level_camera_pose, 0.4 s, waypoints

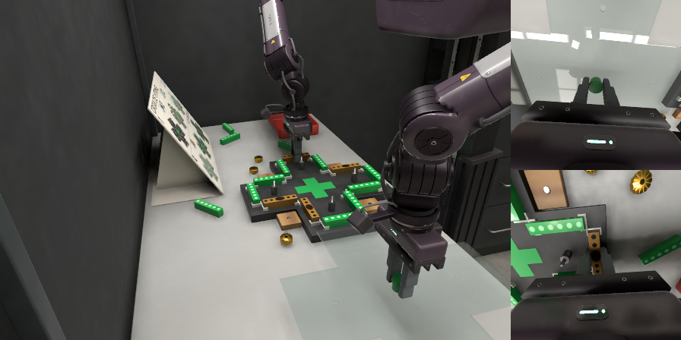R 96 473 977, 0 100 1, -20 -1 98, 17. L 210 447 434, 0 100 0, -21 0 98, 25. Base. Camera 511, -3 46 89, 100 6 0
R524618494500600501480499598017 L553612358500600500479500598025 B500500500

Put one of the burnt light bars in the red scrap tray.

R524618494500600500480500598009 L553618358500600499479501598000
